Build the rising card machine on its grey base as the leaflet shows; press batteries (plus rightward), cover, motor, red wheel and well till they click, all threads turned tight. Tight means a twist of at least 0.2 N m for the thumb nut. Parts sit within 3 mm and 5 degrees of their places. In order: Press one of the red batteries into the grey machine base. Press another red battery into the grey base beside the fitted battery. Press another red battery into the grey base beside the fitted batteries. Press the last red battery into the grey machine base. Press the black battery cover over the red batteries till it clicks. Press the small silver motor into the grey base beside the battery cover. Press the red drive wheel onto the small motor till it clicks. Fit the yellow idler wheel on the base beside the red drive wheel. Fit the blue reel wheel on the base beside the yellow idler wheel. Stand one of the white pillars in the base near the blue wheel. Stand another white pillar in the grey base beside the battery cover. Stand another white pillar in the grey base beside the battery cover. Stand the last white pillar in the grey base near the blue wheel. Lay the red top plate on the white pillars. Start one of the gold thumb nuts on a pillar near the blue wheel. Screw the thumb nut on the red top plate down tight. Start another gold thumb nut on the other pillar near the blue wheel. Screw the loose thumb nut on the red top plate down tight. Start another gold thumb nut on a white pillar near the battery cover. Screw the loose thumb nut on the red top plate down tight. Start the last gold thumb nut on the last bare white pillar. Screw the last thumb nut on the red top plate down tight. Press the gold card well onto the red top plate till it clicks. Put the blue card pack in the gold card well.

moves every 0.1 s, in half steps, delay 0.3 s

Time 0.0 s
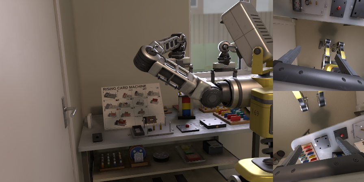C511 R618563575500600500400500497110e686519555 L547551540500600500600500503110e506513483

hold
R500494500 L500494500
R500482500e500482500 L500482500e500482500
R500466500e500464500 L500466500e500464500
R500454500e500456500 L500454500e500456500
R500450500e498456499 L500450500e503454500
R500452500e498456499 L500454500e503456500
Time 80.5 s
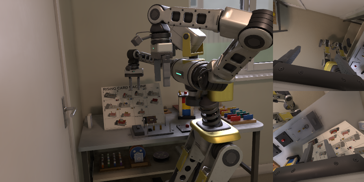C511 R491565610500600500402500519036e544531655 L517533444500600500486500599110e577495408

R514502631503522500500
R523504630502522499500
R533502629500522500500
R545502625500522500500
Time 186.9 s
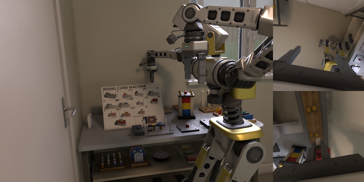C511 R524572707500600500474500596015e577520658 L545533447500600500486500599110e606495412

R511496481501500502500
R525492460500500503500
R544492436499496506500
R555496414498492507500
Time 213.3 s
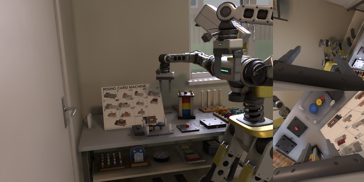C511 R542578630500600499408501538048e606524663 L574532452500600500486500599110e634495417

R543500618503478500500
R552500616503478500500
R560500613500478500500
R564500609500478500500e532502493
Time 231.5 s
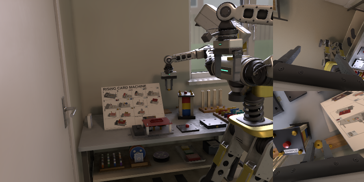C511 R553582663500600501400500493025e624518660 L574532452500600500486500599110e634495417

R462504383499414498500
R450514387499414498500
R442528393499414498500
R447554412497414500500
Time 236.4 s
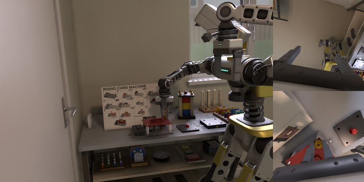C511 R537616612500600500596500474025e589544660 L574533452500600500486500599110e634495417

hold
hold
R499500498500490500500
R499500498500450500500
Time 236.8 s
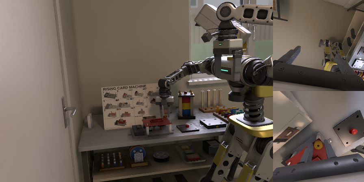C511 R538616612500600500596500473032e589544660 L574532452500600500486500599110e634495417

R500498500500406500500e498492501
R500498500500386500500
R500500500500384500500
R500502500500384500500
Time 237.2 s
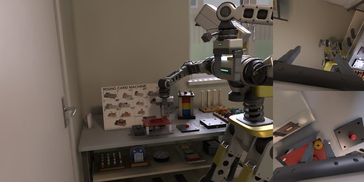C511 R538616612500600500600500499032e589544660 L574532452500600500486500599110e634495417

R498500501500382500500
R500500500500382500500
R500500500500382500500
R500500500498382501500
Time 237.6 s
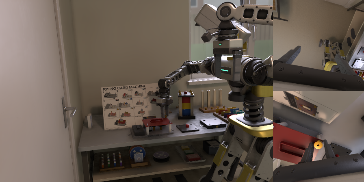C511 R537616612500600500564500577032e588543660 L574532452500600500486500599110e634495417

R500500500500384500500
R500500500500384500500
R500500500500382500500
R500500500500382500500
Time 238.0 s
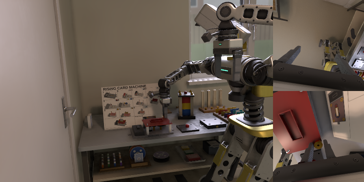C511 R537616612500600500480500598032e588543660 L574532452500600500486500599110e634495417

R500500500500384500500
R500500500500384500500
R500500500500382500500
R500500500500382500500
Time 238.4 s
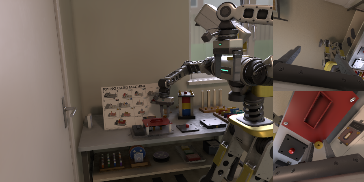C511 R537616612500600500411500546032e588543660 L574532452500600500486500599110e634495417

R500500500500382500500
R500500500500382500500
R500500500500384500500
R500500500500384500500
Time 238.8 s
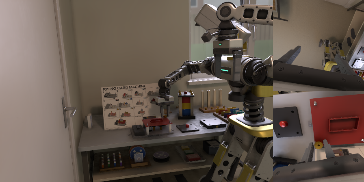C511 R537616612500600500409500460032e589543660 L574532452500600500486500599110e634495417

R500500500500390500468
R500500500500432500500
hold
R500500500500496500500
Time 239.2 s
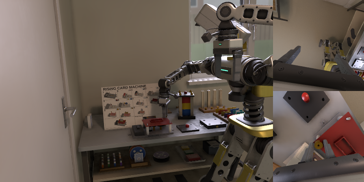C511 R537616612500600500473500404032e589543660 L574532452500600500486500599110e634495417

R500500500500508500500
R500500500500550500500
R500500500500594500500e498494501
R500500500500614500500
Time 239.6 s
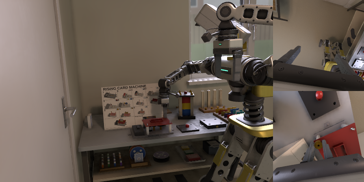C511 R537616612500600500492500400024e589543660 L574532452500600500486500599110e634495417

R500500500500616500500
R500500500500616500500
R500500500500618500500
R500500500500618500500
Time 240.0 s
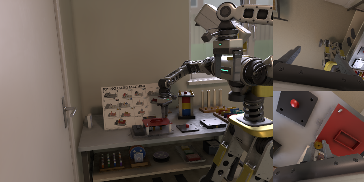C511 R537616612500600500430500428024e588542660 L574533452500600500486500599110e634495417

R501500502500618500500
R501500502500618500500
R501500502500618500500
R501500502500618500500
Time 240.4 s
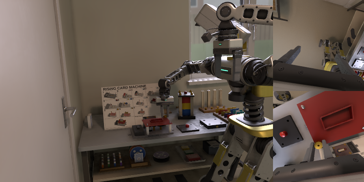C511 R537616612500600500400500509024e588543660 L574532452500600500486500599110e634495417

R501500502500616500500
R501500502500616500500
R501500502500618500500
R503500500500618500500
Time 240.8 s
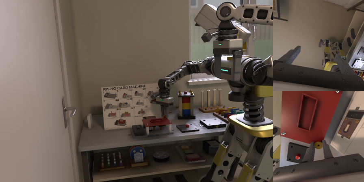C511 R537616612500600500445500583024e588543660 L574533452500600500486500599110e634495417

R503500500500618500500
R502500499500618500500
R502500499498618501500
R502500499498616501500e498490501
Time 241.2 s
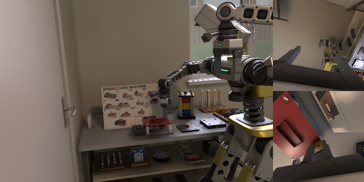C511 R537616612500600500530500595024e588544660 L574533452500600500486500599110e634495417

R502500499500616500500
R502500499500618500500
R502500499498610501500
R502500499498568501500
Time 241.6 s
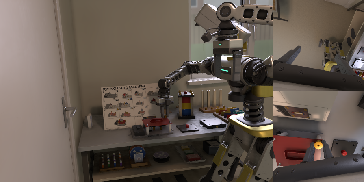C511 R537616612500600500593500536024e588543660 L574533452500600500486500599110e634495417

hold
R500500500500504500500
hold
hold
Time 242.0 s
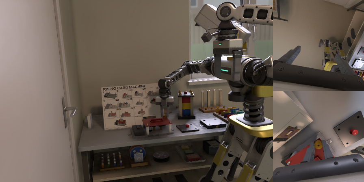C511 R537616612500600500597500474024e588543660 L574532452500600500486500599110e634495417

R500500500500498500510
R502500499500498500508
hold
hold
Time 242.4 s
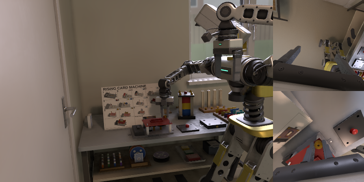C511 R537616612500600500596500473024e588543660 L574532452500600500486500599110e634495417

R498500501500492500500
R498500501500452500500
R500498500500406500500
R500500500500386500500
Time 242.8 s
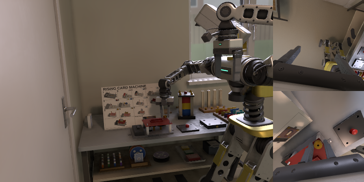C511 R538616612500600500597500475032e588543660 L574532452500600500486500599110e634495417

R500500500500384500500
R500500500500384500500
R500500500500382500500
R500500500500382500500
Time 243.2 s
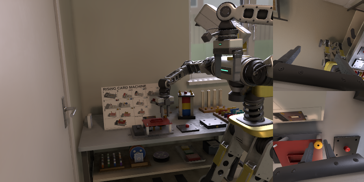C511 R537616612500600500591500542032e588543660 L574532452500600500486500599110e634495417

R500500500500382500500
R500500500500382500500
R500500500500384500500
R500500500500384500500
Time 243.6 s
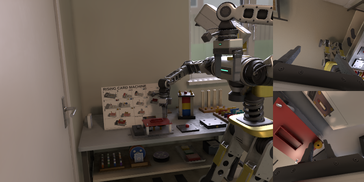C511 R537616612500600500524500597032e588543660 L574532452500600500486500599110e634495417

R500500500500382500500
R500500500500382500500
R499500498500382500500
R499500498500382500500
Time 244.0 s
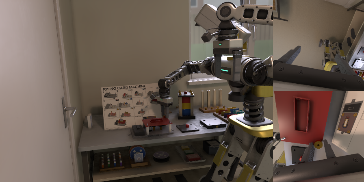C511 R538616612500600500440500580032e588543660 L574532452500600500486500599110e634495417

R500500500500384500500
R501500502500384500500
R500500500500382500500
R500500500500382500500
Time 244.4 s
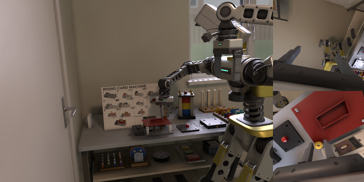C511 R537616612500600500400500503032e588543660 L574532452500600500486500599110e634495417

R500500500500382500500
R500500500500384500500
R500500500500392500468
R500500500500432500500
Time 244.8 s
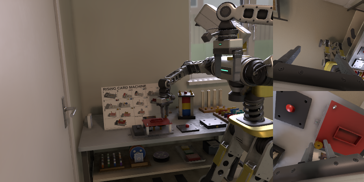C511 R537616612500600500435500424032e588543660 L574532452500600500486500599110e634495417

R500500500500476500500
hold
R500500500500508500500
R500500500500550500500
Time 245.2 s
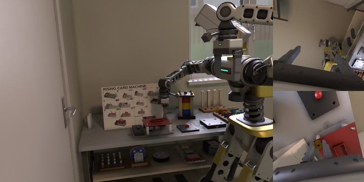C511 R537616612500600500493500400024e589543660 L574532452500600500486500599110e634495417

R500500500500594500500
R500500500500614500500e498494501
R500500500500618500500
R500500500500618500500
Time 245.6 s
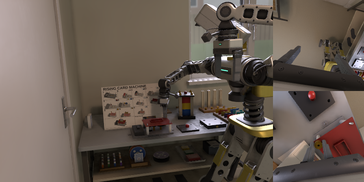C511 R537616612500600500468500405024e589543660 L574532452500600500486500599110e634495417

R500500500500616500500
R500500500500616500500
R501500502500618500500
R501500502500618500500
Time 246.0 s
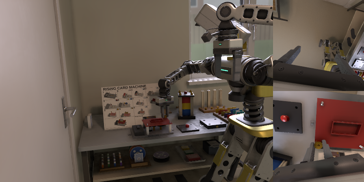C511 R537616612500600500406500465024e588543660 L574533452500600500486500599110e634495417

R501500502500618500500
R501500502500618500500
R501500502500618500500
R501500502500616500500
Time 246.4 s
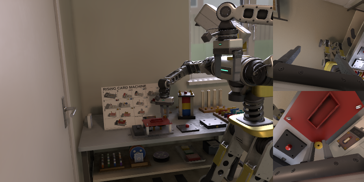C511 R537616612500600500414500551024e588543660 L574533452500600500486500599110e634495417

R501500502500616500500
R503500500500618500500
R503500500500618500500
R502500499500618500500
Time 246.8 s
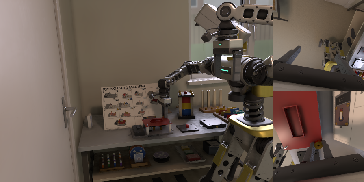C511 R537616612500600500486500599024e588543660 L574533452500600500486500599110e634495417

R502500499500618500500
R502500499500616500500
R502500499500616500500
R502500499500618500500e498494501
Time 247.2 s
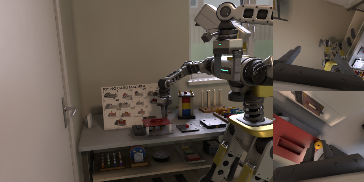C511 R537616612500600500569500573024e588544660 L574532452500600500486500599110e634495417

R502500499500610500500
R502498499500568500500
R500498500500524500500
hold
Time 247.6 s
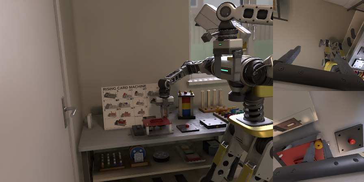C511 R537616612500600500600500493024e588543660 L574533452500600500486500599110e634495417

hold
R500498500500500500510
R500498500500500500508
hold
R500500500
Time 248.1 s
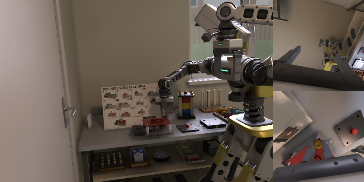C511 R537616612500600500596500473024e588543660 L574532452500600500486500599110e634495417

R500502500500472500500
R500500500500426500500
R500500500500394500500
R500500500500384500500
